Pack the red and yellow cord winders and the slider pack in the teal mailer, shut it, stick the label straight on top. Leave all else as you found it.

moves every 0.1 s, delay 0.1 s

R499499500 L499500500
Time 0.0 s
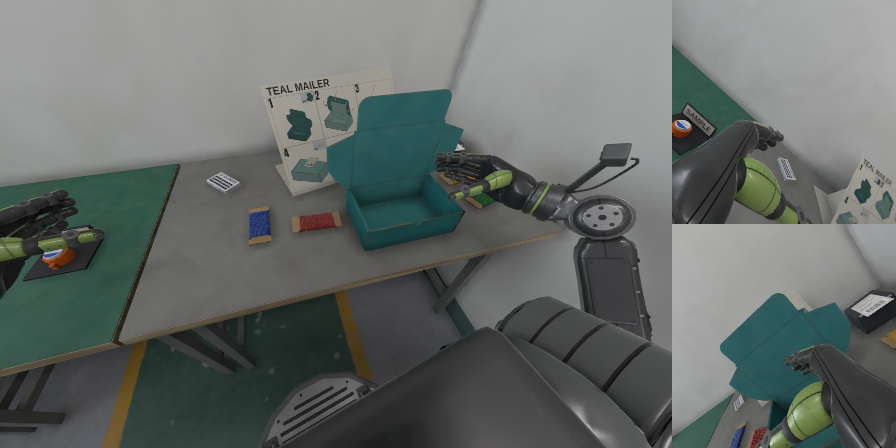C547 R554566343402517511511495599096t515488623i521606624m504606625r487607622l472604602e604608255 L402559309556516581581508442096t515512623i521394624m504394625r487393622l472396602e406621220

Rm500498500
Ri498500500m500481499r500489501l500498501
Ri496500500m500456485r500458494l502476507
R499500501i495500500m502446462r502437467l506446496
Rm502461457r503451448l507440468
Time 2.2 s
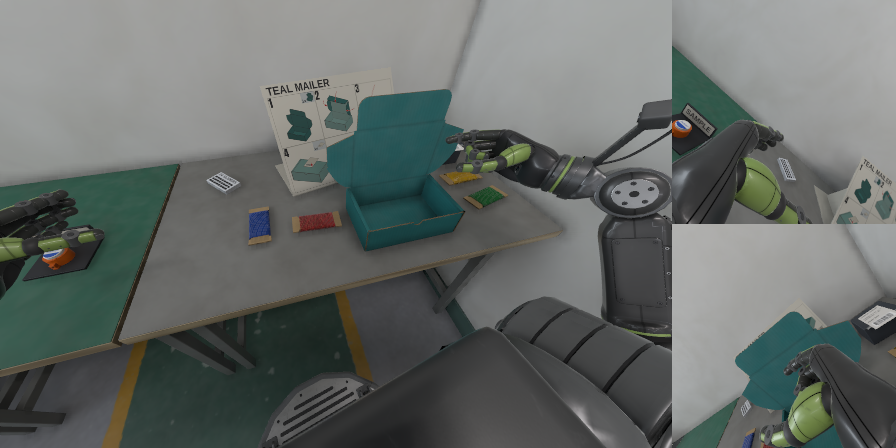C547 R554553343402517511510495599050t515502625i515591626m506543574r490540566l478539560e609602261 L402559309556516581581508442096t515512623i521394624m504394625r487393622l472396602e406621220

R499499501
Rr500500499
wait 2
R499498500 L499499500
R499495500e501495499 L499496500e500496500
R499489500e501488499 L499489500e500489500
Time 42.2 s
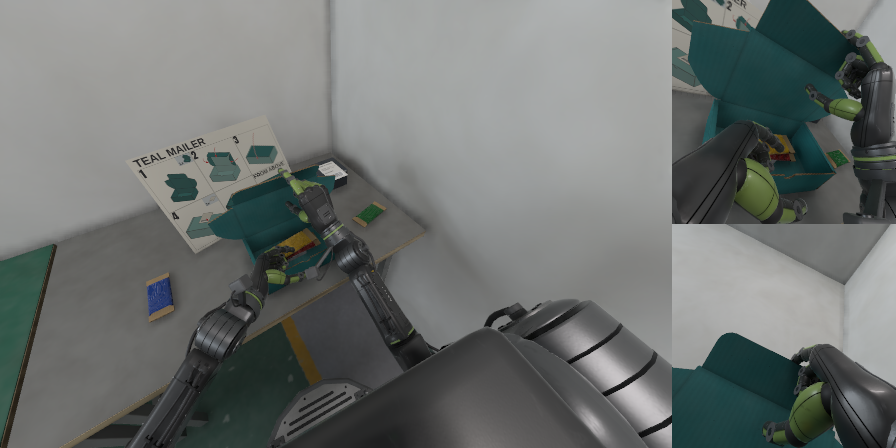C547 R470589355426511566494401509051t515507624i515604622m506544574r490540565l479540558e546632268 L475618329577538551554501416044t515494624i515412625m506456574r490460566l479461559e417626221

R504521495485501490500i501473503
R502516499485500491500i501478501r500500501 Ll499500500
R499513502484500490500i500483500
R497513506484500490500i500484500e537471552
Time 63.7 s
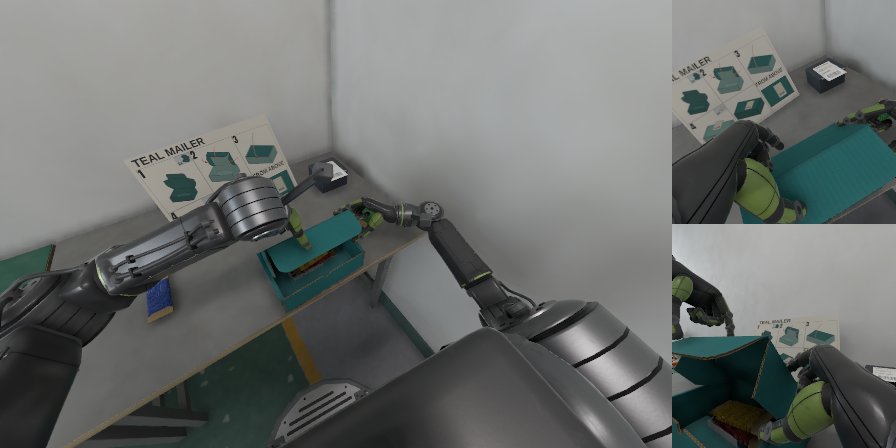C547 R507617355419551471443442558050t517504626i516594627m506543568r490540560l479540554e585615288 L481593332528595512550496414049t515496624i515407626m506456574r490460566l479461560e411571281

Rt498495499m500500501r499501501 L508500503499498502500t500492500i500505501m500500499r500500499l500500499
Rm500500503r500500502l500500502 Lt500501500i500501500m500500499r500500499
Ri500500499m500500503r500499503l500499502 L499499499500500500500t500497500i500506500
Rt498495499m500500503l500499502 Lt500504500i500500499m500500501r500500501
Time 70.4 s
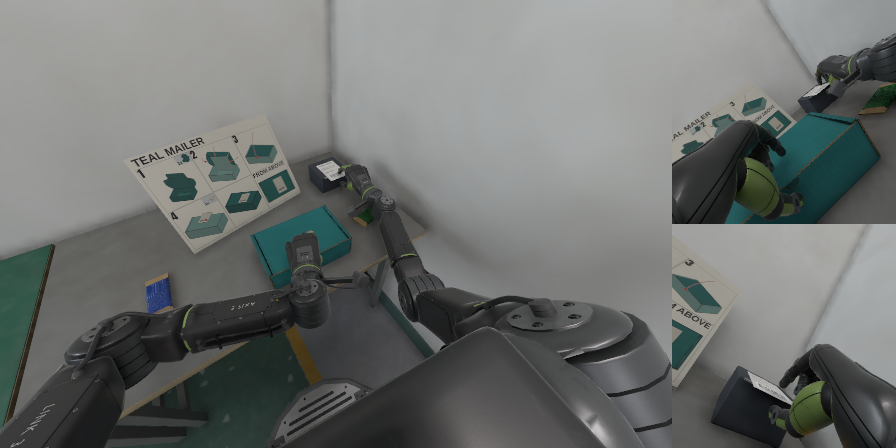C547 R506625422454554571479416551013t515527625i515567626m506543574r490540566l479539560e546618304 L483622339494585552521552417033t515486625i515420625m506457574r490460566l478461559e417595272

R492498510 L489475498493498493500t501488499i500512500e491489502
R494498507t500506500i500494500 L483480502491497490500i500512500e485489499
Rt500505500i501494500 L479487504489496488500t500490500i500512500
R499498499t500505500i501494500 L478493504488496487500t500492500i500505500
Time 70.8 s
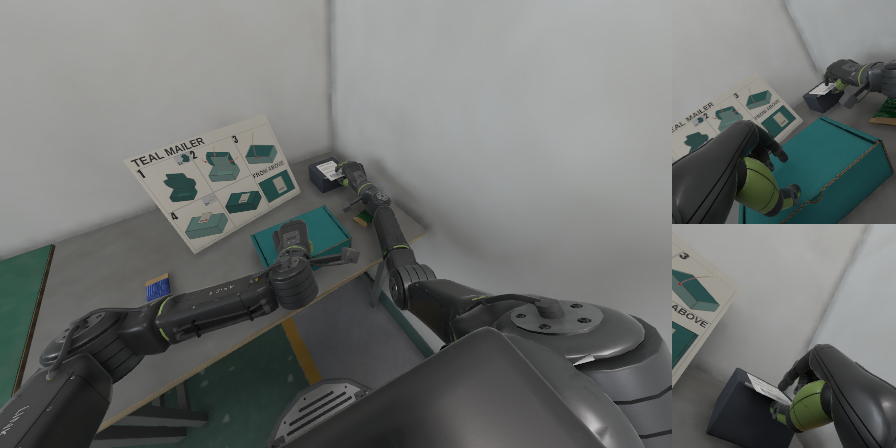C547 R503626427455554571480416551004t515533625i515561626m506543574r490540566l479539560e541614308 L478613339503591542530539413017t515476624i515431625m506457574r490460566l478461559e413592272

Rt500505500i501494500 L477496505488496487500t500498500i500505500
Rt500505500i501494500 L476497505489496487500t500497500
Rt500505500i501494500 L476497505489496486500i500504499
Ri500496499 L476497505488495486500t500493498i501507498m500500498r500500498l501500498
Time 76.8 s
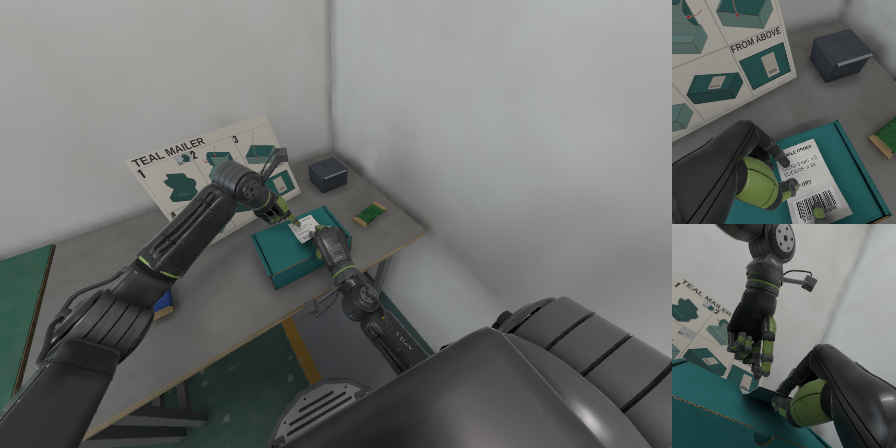C547 R484619347455549575483413546000t515539624i517549625m506545563r490543556l478542551e560631247 L472614360557582496548462421007t515469625i515438625m506457574r490460566l479461559e416586277

L507519504
L502516500
L500511499
L500509498i499496502
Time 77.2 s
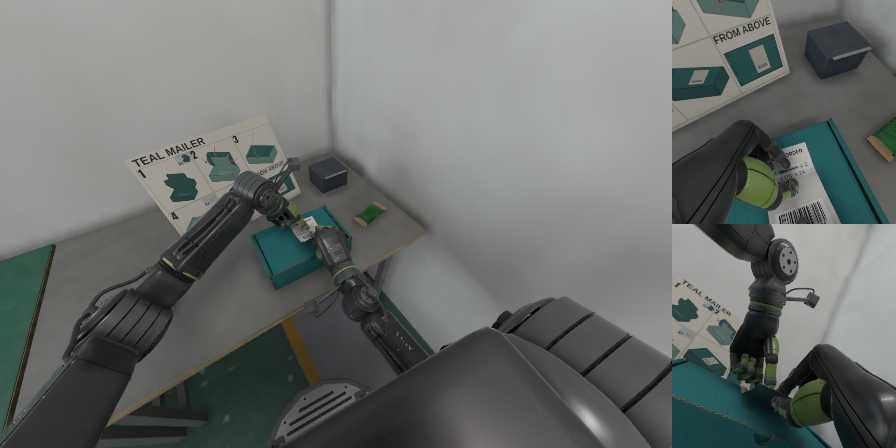C547 R484619348455549575483413546000t515539624i517549625m506545563r490543556l478542551e560631247 L475621363557582497548463420004t515469625i516443623m506457574r490460566l479461559e421588279

hold
Rt504513496i501495498 Li499491503
Li498488503
Li498487503
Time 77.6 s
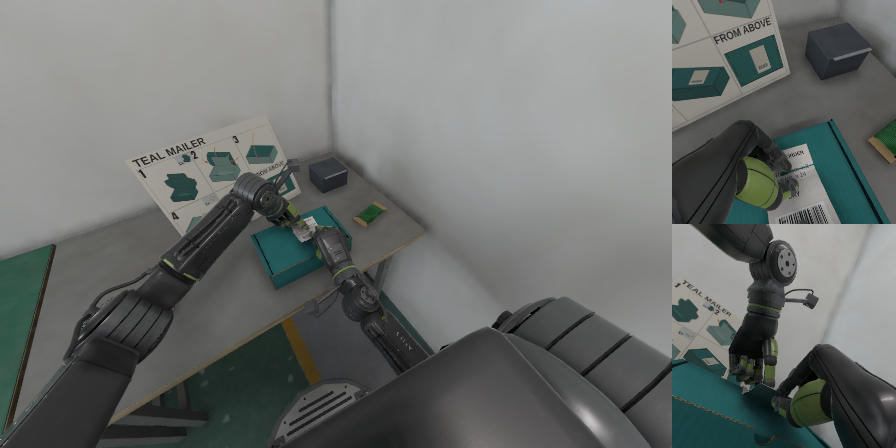C547 R484619348455549575483413546000t516539624i517549625m506545563r490543556l478542551e560631248 L475621363557582497548464420003t515469625i517445624m506457574r490460566l479461559e421588279

Rt502510497i500496499 Li497486503
Rt501503499i500499500 Li497484504
Rt500499500i500501500 Li497483504
Rt500496500i500502501 Li497482504
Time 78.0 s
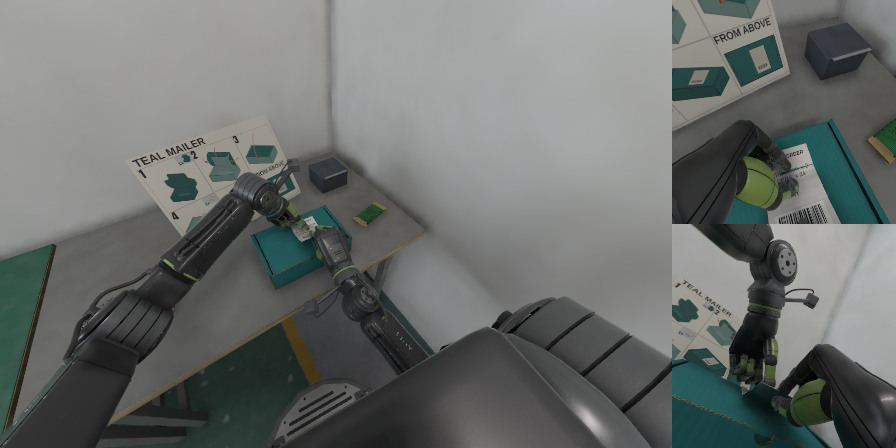C547 R484619348455549575483413546000t515539624i517551625m506545563r490543556l478542551e560631248 L475621363557582497548464420004t515469625i516444624m506457574r490460566l479461559e421588279

Rt500495500i499504501 Li497481503
Rt500488499i498514500m500499505r500498503l500498504 Li497480503
Rt501487499i498517501m500498507r500499503l500499503 Li497479503
Rt501489499i499512500r500498506l501498505 Li497478503
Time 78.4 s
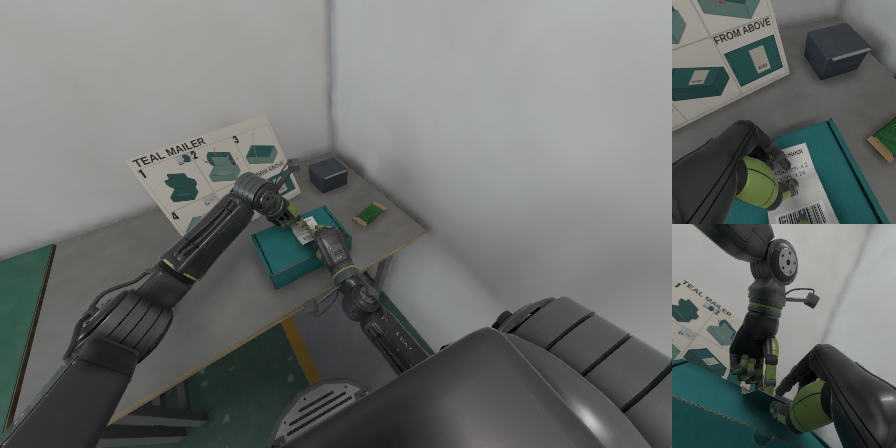C547 R484619348455549575483413546006t515529624i516557626m506544566r490542558l478541553e560631248 L475621363557582497548464420004t515469625i516443624m506456574r490460566l479461559e421588279

Rt501494500i500503500m500498504r500499504l500500503
Ri500498499m500500502l500500503 Li496476504
Rt501499500m500500502r500500502l500500502 Li496476504
Rt501501500m500500502r500500502 Li496475504
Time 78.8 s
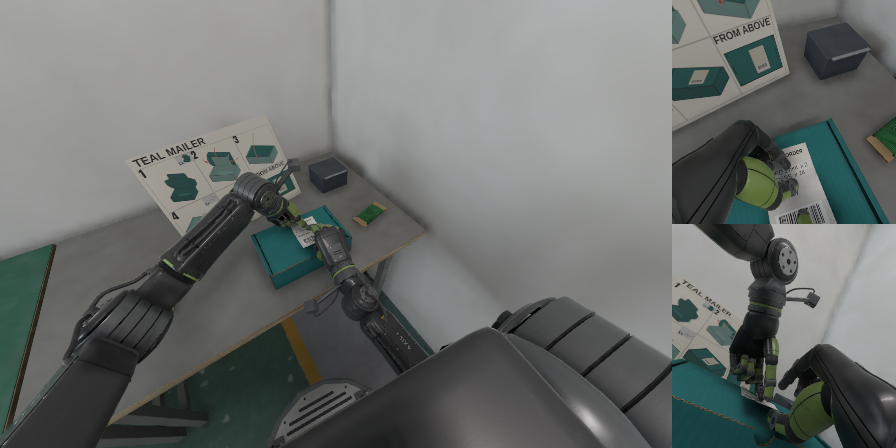C547 R484619348455548575483413546016t515521624i515564625m506542571r490541562l478540557e560631248 L475621363557582497548464420005t515469625i516442624m506456574r490460566l479461559e421588279

Rt501502500m500500502r500500502l501500501 L499509499i496474503
Rt501503500m500501502r500500502l501500501
Rt501503500 Li496473502
Rt501503500l500499501 Li496472502
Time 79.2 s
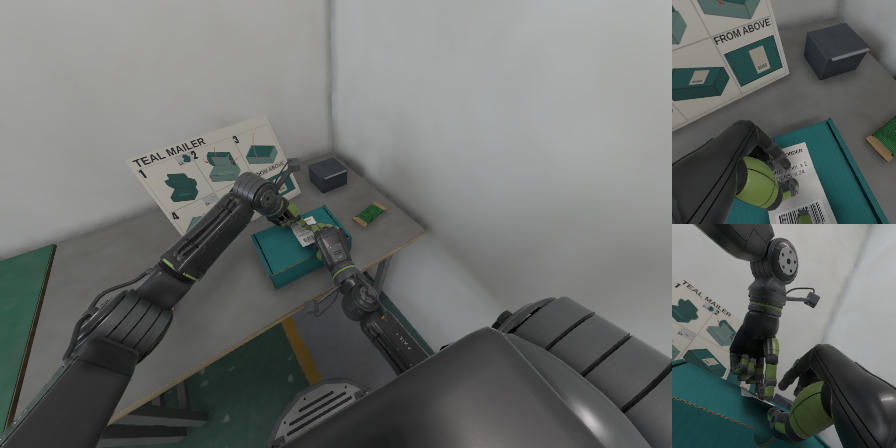C547 R484619348455548575483413546014t515524624i515563625m507543573r490541565l479540559e560631248 L475621363557582497548464420005t515469625i516441625m506457574r490460566l479461559e421588279

Rt501502501m500501501
Rt501502501 Li496471502
Li496471502
Li496471502
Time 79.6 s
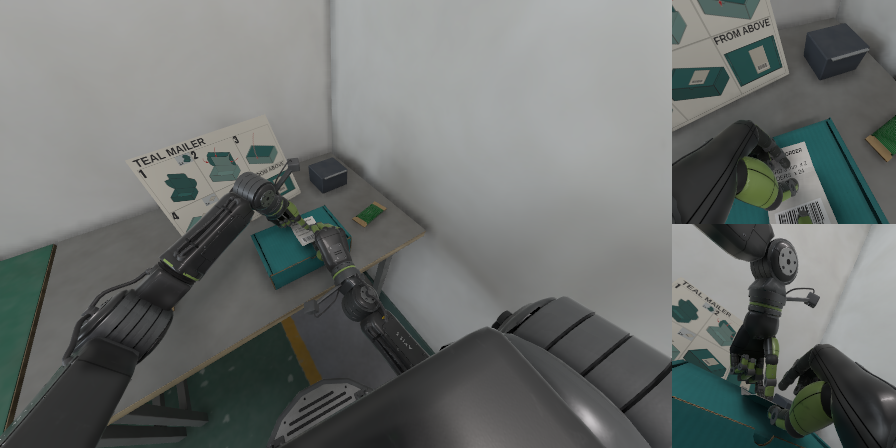C547 R484619348455548575483413546012t515526625i515563625m507543574r490541565l478539559e560631248 L475621363557582497548464420006t515469625i516440625m506456574r490460566l479461559e421588280

Li496471502
Li496470502
hold
hold
Rt500500499 Li496470501
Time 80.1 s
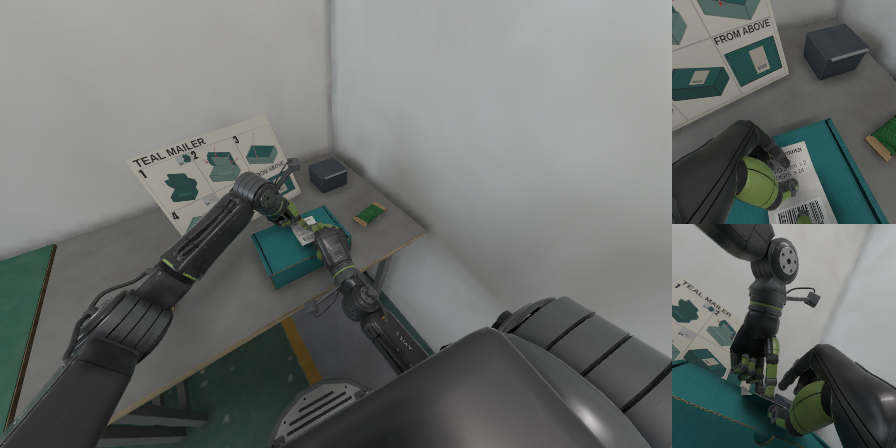C547 R484619348455548575483413546011t515527625i515563625m507543574r490541565l478539559e560631248 L475620363557582497548464420006t515469625i515439625m506456574r490460566l479461559e421588280

Rt499502499 Li496469501
R499501503t499504500
R499502504
hold
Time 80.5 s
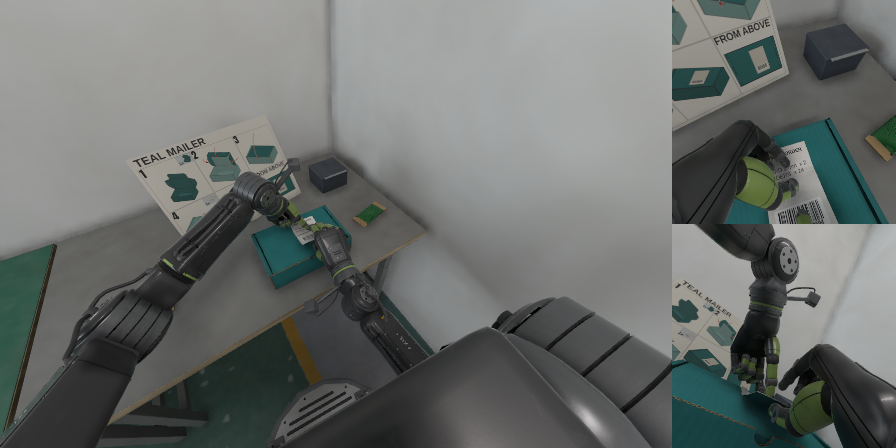C547 R483619348455548575483413546009t515529624i515563625m507543574r490541565l478539559e560631249 L475620363557582497548464420006t515469625i515439625m506456574r490460566l479461559e421588280

hold
Li496468501
hold
R500500500
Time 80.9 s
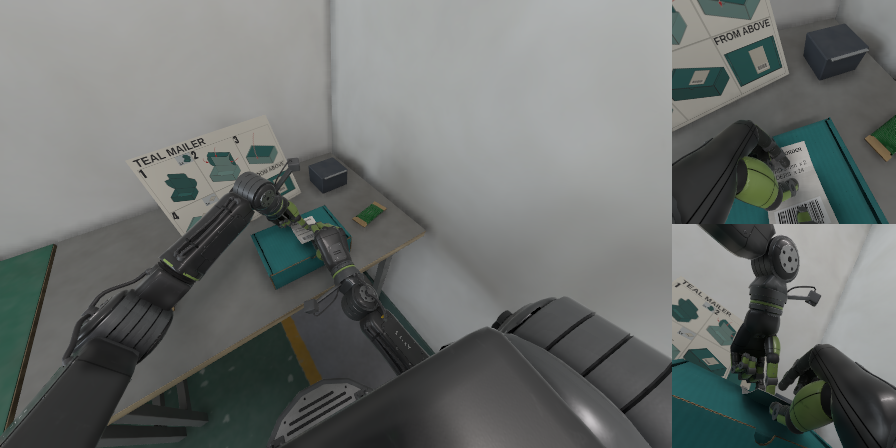C547 R483619349455548575483413546007t515531625i515563625m507543574r490541565l478539559e559631249 L475620363557582497548464420006t515469625i515439625m506456574r490460566l479461559e421588280

R501500498e506499500
R504501495e509498498
R506501493e510497493 Li496468501
R508500489e512496489
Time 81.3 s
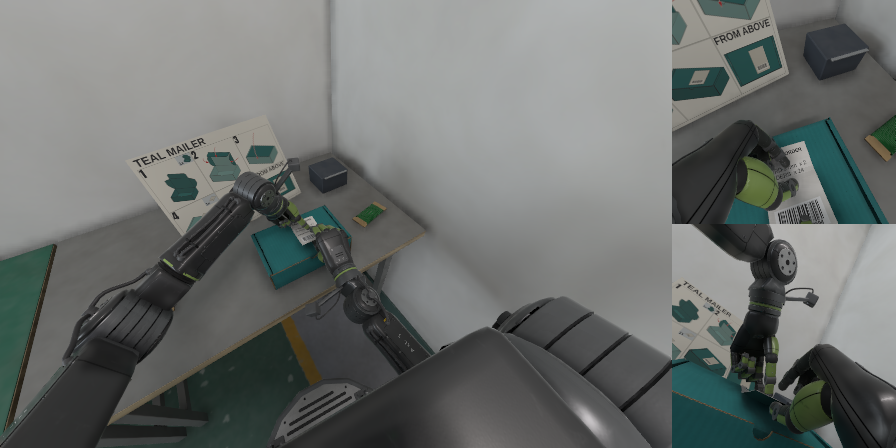C547 R485619346455549575483413546007t515531625i515563625m507543574r490541565l478539559e562630248 L475620363557582497548464420007t515469625i515439625m506456574r490460566l479461559e421588280

R509500485e515494487 Li496467501
R509501486e516494488
R507501490e513495491
R504501495e508497495
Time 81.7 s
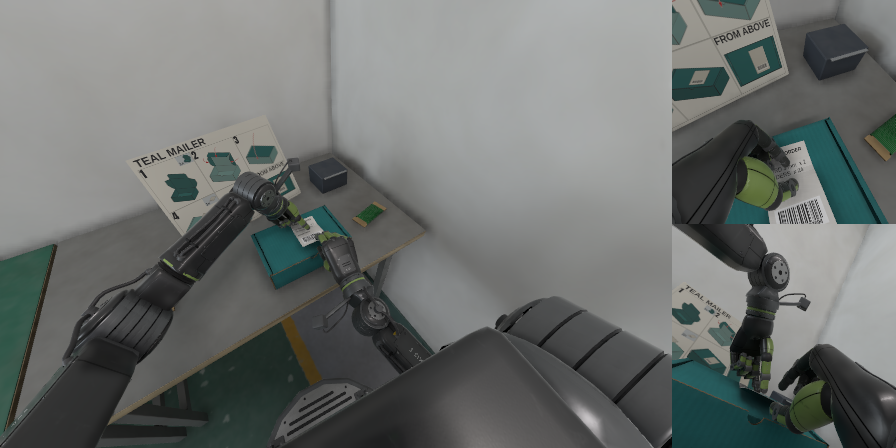C547 R489619340455549575483413546007t515531625i515563625m507543574r490541565l478539559e567628243 L475620363557582497548464420007t515469625i515438626m506456574r490460566l479461559e421588280

Re503499498 Li496468500
R499500501
hold
Lt500501500i496466500
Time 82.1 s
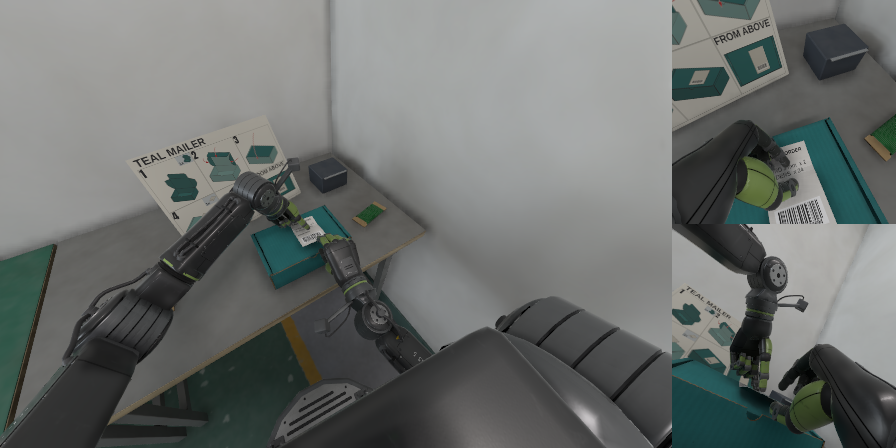C547 R489619339455549575483413546007t515531625i515563625m507543574r490541565l478539559e569627242 L475620363557582497548464420007t515469625i515438625m506456574r490460566l479461559e421588280

R503499499e508498501 L498507501
R509496496e515495500 L498501501
R519491497e522491499 L499496497501500502500t500501500i496468500
R528486501e530488501 L502494492505500504500i496474499
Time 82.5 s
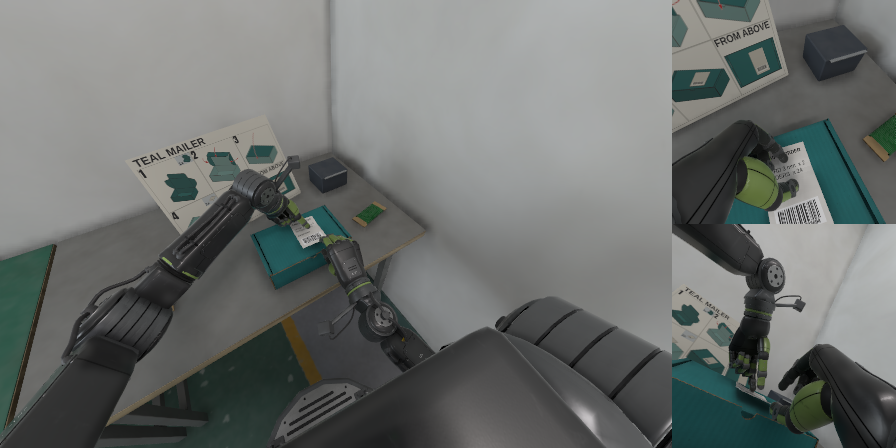C547 R492617337455549575483413547007t515531625i515563625m507543574r490541565l478539559e573626242 L476619363557582498548464420014t515470625i514426627m506456574r490460566l479461559e421588280

R533482506e535485507 L505497486508499506500i497485499
R535481511501500500500e536483511 L508501480512499508500i498498499
R530484510e530484510 L510504480513500508500i501513501
R521488507 L508507484511500506500i503524500
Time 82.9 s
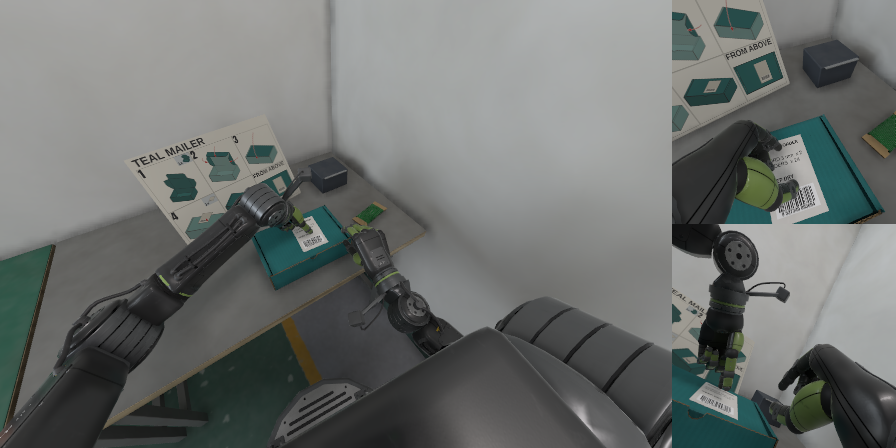C547 R507610340454548575483413546007t515531625i515563625m507543574r490541565l478539559e588620244 L478618356548587511552482416023t515471625i512409626m506457574r490460566l479461559e418591276

R511493503 L504510490508500504500i503523499
L501512495505500503500
R499499500 L500512497i501508499
L500513497500500501500
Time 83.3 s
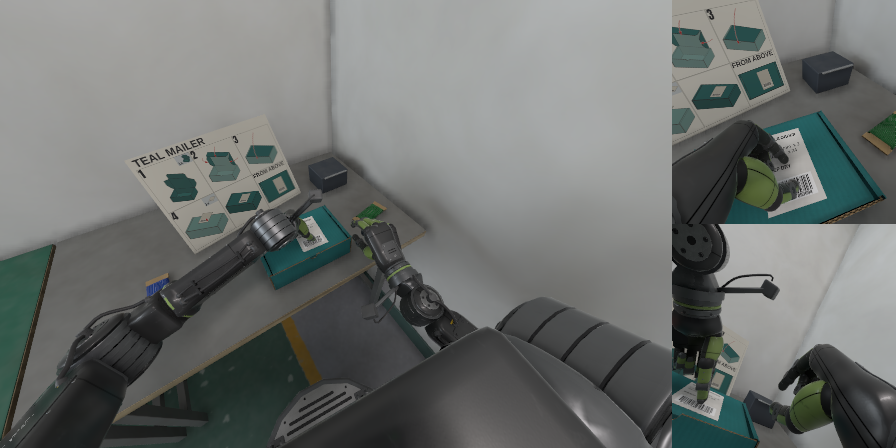C547 R511608341454548575483413546007t515531625i515563625m507543574r490541565l478539559e593616246 L480621354543588522553495415011t515471625i515433626m506457574r490460566l479461559e416595272

L501513497501500502500i500505500
L502513496503500503500
L502512496503501504500i499504500e499504497
L502511497503501504500i499504499e499502498
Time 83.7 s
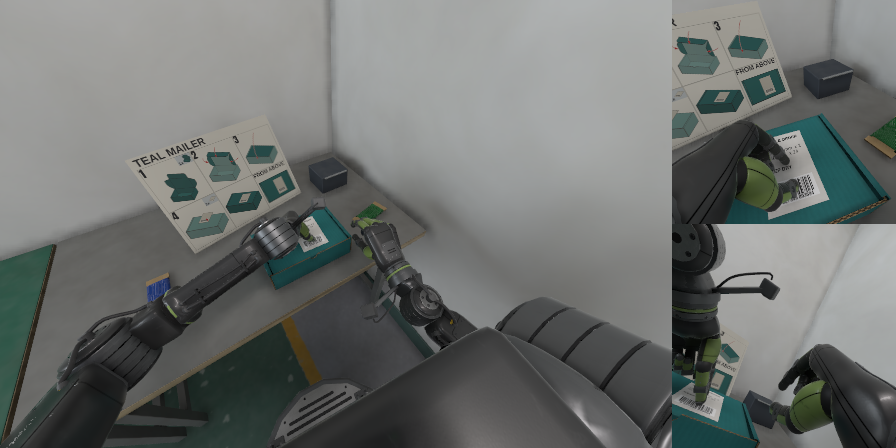C547 R511608341454548575483413546007t515531625i515563625m507543574r490541565l478539559e593616246 L480622354539588528553504415009t515470624i516434626m506457574r490460566l479461559e416597271

L501511498
L500511500500500501500
L500510501t497505501i499498500
Li500498500
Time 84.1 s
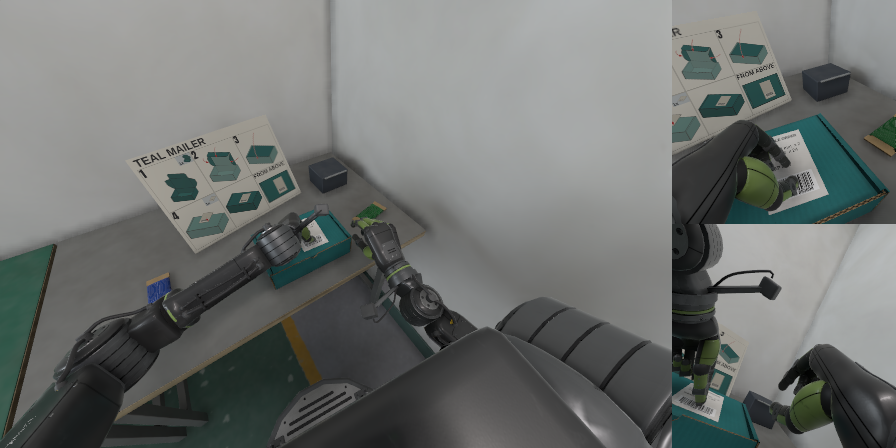C547 R511608342454548575483413546007t515531625i515563625m507543574r490541565l478539559e593617247 L480622354537588531552508415004t517467623i515438625m506457574r490460566l479461559e415597271

Lt496509501i499496500
L500507501t496513502i500493501
L500502501t496515502i500493500
L499493499t495516502i500493500
L496482495t495515502i499498500
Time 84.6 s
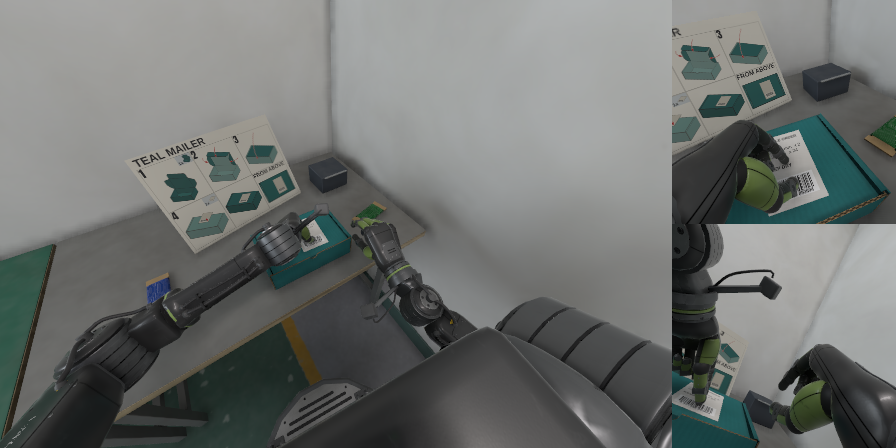C547 R511608341454548575483413546007t515531625i515563625m507543574r490541565l478539559e593616246 L480622353537588530552508415011t517470623i515432625m506456574r490460566l479461559e415596271

L489474487t499503500
L482473478t502495499i500501500e479491494
L475476472t502493499i500501500e473492488
L471479467t502495500i500501500e470494481
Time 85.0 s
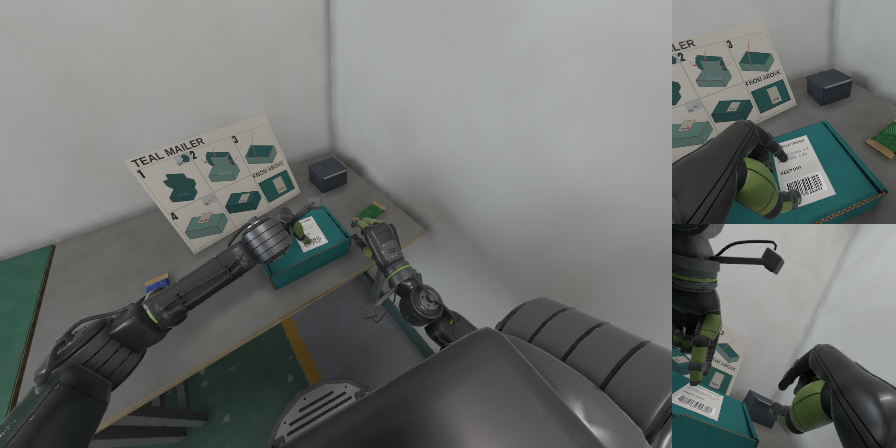C547 R511608341454548575483413546007t515531625i515563625m507543574r490541565l478539559e593616246 L476613348537588530552508415023t513481625i515430625m506457574r490460566l479461559e410594269

L472482466t501497500e471495479
L473483467499500499500e473494479
L479486475
L485491483
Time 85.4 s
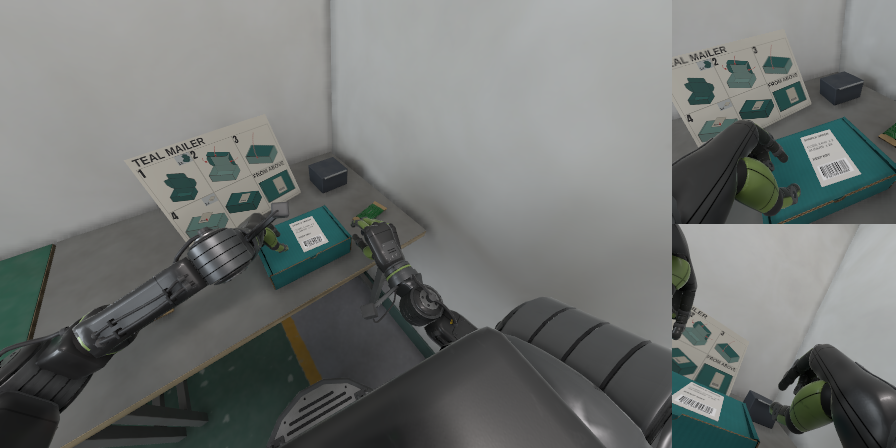C547 R511608341454548575483413546007t515531625i515563625m507543574r490541565l478539559e593616246 L464604333537588530552508415017t515476624i515430625m506457574r490460566l479461559e397591261

L492496491
L497498497
hold
hold
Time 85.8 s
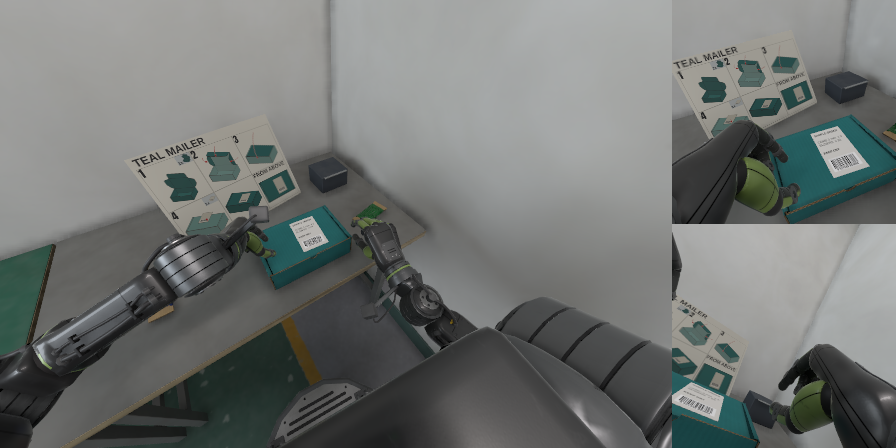C547 R511608341454548575483413546007t515531625i515563625m507543574r490541565l478539559e593616246 L460602329537588530552507415017t515476624i515430625m506457574r490460566l479461559e393590257

hold
hold
hold
L499500500
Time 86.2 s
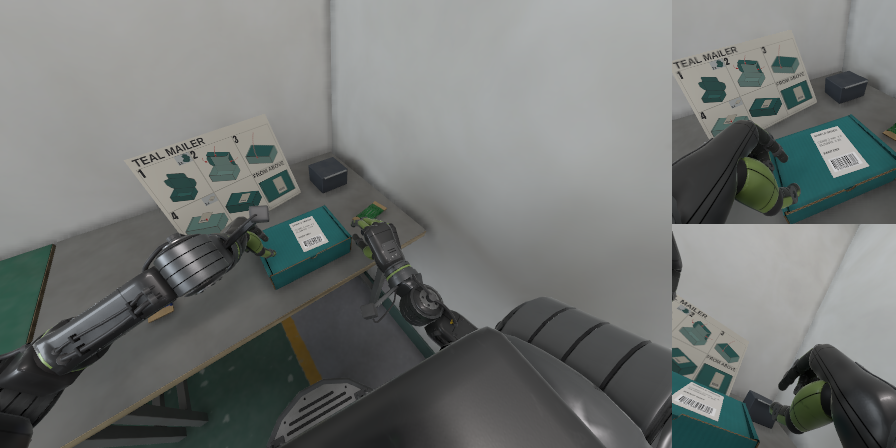C547 R511608341454548575483413546007t515531625i515563625m507543574r490541565l478539559e593616246 L460602329537588530552507415017t515476624i515430625m506457574r490460566l479461559e393590257

hold
hold
hold
hold
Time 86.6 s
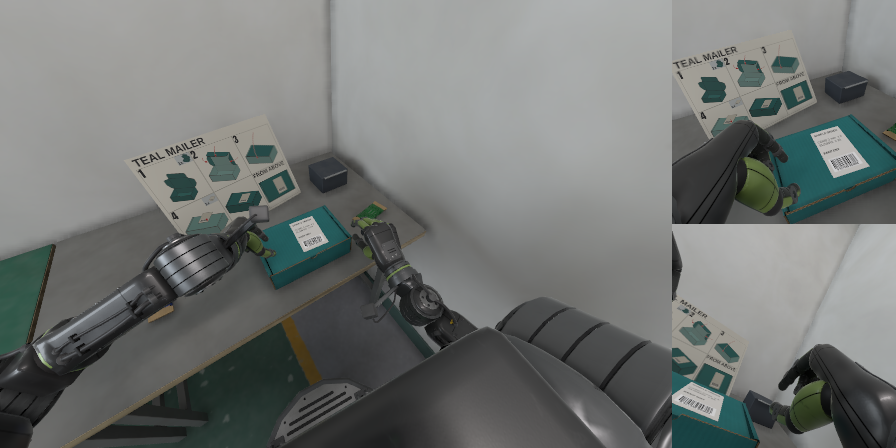C547 R511608341454548575483413546007t515531625i515563625m507543574r490541565l478539559e593616246 L460602329537588530552507415017t515476624i515430625m506457574r490460566l479461559e393590257

done
